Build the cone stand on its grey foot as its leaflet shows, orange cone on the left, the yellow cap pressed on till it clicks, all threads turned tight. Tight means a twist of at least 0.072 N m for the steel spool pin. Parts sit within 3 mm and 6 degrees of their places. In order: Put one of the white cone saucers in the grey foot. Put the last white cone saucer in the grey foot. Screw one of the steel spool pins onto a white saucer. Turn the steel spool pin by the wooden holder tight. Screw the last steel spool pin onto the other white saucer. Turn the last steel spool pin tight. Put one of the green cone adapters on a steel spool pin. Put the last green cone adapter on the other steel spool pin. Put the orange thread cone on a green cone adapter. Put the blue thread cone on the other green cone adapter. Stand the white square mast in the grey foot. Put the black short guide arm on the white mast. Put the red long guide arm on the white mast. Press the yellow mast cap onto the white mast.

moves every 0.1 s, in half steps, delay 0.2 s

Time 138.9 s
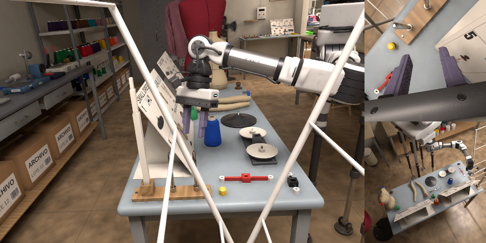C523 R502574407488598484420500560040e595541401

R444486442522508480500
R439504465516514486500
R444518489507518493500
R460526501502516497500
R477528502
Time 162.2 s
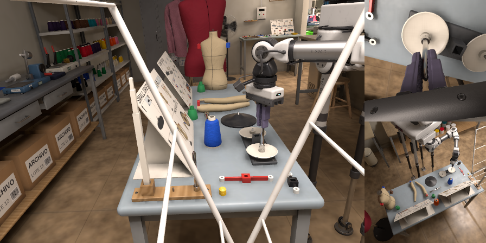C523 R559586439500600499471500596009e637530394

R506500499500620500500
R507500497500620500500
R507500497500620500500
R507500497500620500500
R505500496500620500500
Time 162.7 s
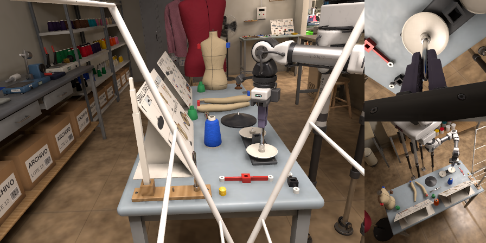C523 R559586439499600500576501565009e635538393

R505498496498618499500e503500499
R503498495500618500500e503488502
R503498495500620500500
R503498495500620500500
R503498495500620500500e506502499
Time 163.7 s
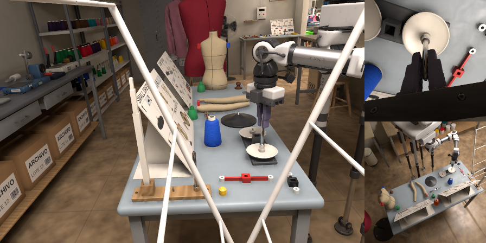C523 R560586439500600500519500402009e635541393

hold
hold
hold
R500500500500500500500
hold
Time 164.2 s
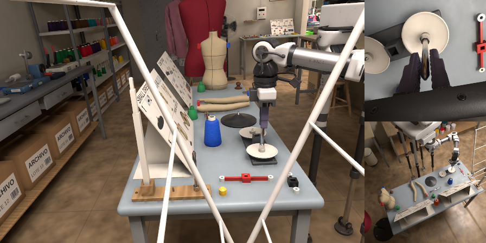C523 R560586438500600499487499401015e635543393

hold
hold
R500500500500454500500
R500500500500408500500
R500500500500384500500
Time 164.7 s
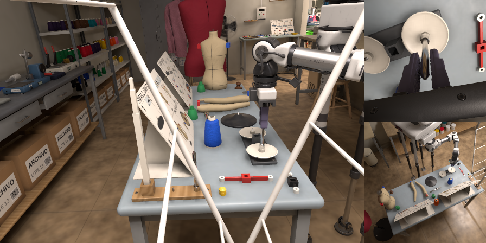C523 R560586439500600499497499400015e635542393

R500500500500382500500
R500500500500382500500
R500500500502382501500
R500500500502382501500
R500500500500380500500
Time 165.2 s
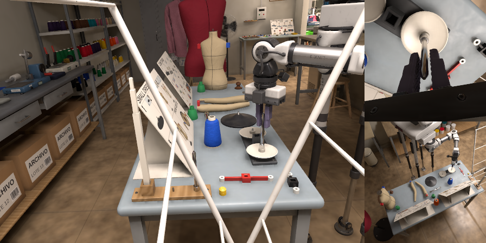C523 R560586438500600500590500455015e636535393

R500500500500382500500
R500500500500382500500
R500498500500382500500
R501498498500382500500
R500500500502382501500
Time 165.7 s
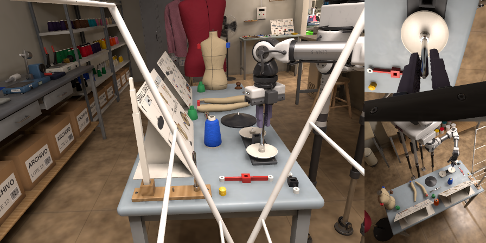C523 R560586439500600499583500555015e637527395

R500500500502382501500
R500500500500382500500
R500500500500382500500
R500500500500382500500e502470508
R500500500500382500500e500498500
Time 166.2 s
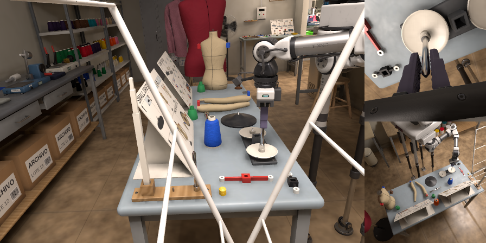C523 R560586438500600499494501600015e638517397

R500500500500382500500
R500500500500382500500e499512497
R500498500500382500500e501504498
R500500500500382500500e500498500
R500500500500382500500e500500500
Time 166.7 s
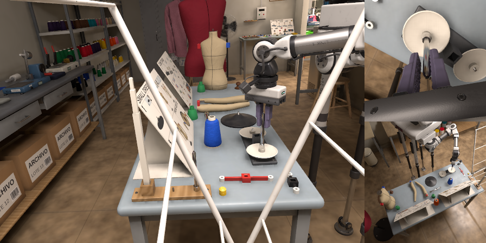C523 R560586438500600500411500545015e638517397

R502500501500382500500
R500500500500382500500e503478507
R500500500500388500500
R500500500500428500500
R500500500500470500500
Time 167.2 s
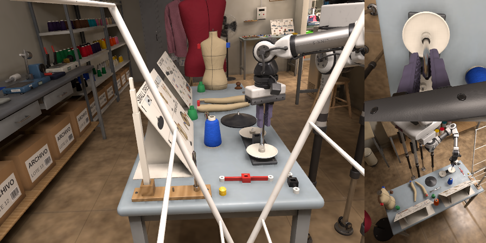C523 R560586439500600499414499449015e639513399

hold
R500500500500500500485
hold
hold
hold
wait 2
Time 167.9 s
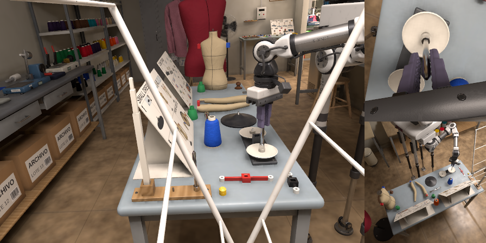C523 R560586438500600499417499445013e639511400

hold
hold
R502500501500546500500
R502500501500594500500
R502500501500618500500
R502500501500620500500e498548485
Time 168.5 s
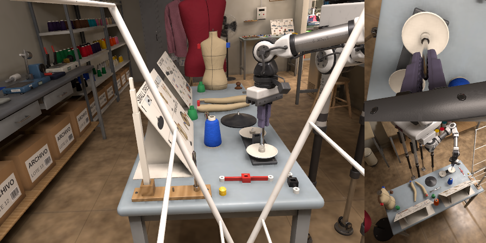C523 R560586438500600499404499472009e638514398

R503500502500620500500
R503500502500620500500
R503500502500620500500
R506500501500620500500
R506500501500620500500
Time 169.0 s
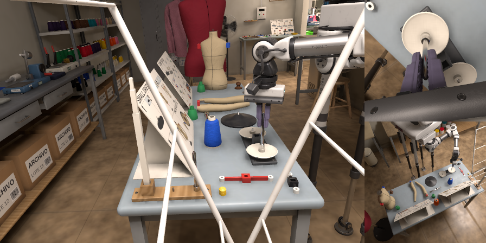C523 R559586438500600499421500561009e637524395

R506500501500620500500e497540493
R507500500500618500500
R507500500500618500500
R507500500500620500500
R507500497498620499500
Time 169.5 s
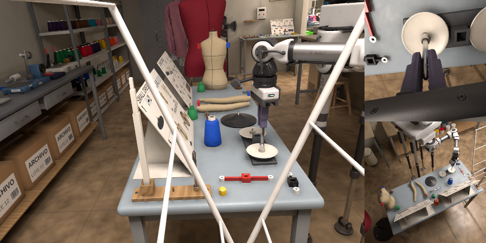C523 R559586439499600500523501597009e636533394

R507500497498620499500
R507500497498620499500
R505500496498620499500e494532499
R505500496500620500500e503512499
R503500495500618500500e503490502
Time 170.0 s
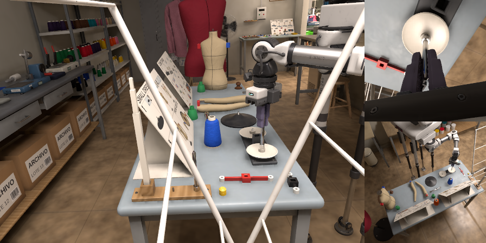C523 R559586439499600500596501529009e635540393

R503500495500618500500
R503500495500618500500
R503500495500620500500e500512500
R501500494500620500500e503484502
R500500496499620502500
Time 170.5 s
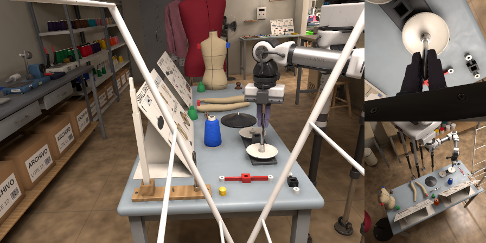C523 R560586439500600500580500440009e635541393

R500500496499618502500
R499500497500612500510
R499500497500572500506
R499500497500530500500
hold
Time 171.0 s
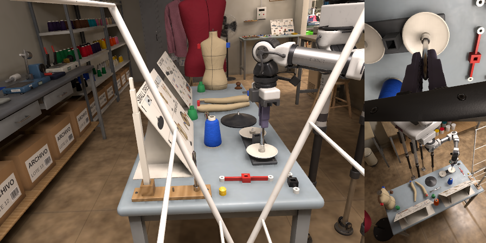C523 R560586439500600500492500400009e635542393

R500500500
hold
hold
hold
R500500500500454500500
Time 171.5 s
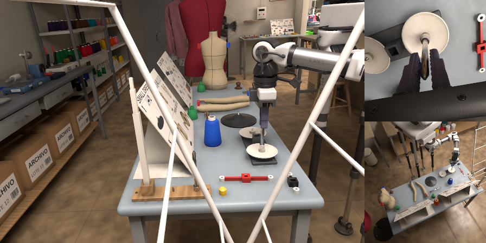C523 R560586439500600500487500401015e635542393

R500500500500408500500
R500500500500384500500
R500500500500382500500
R500500500500380500500
R500498500500382500500
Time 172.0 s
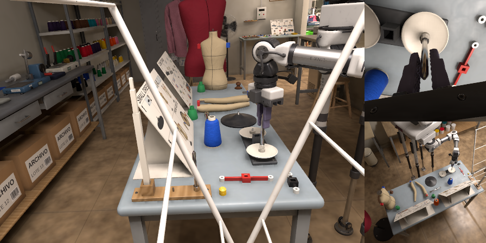C523 R560586438500600500555500417015e636538393

R500498500500382500500
R500500500500382500500
R500500500500382500500
R500500500500382500500
R500500500500382500500
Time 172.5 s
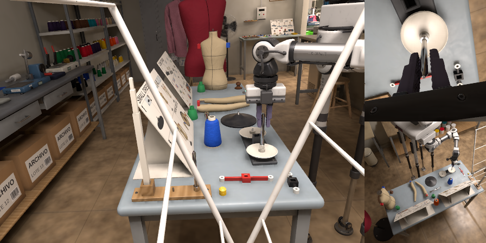C523 R560586439500600499600500506015e637530394

R500500500500382500500
R500500500500382500500
R500500500500382500500
R501500498500382500500
R500500500500382500500
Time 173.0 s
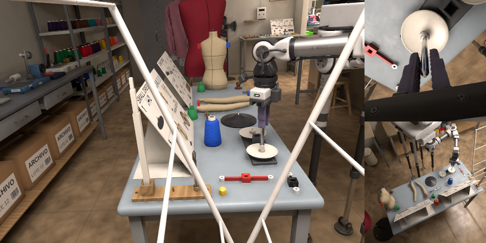C523 R560586439500600500535500594015e638521396

R500498500499382502500e503492502
R500498500499382502500e503502499
R500500500502382501500e502498501
R500500500500382500500e501502498
R500500500500380500500
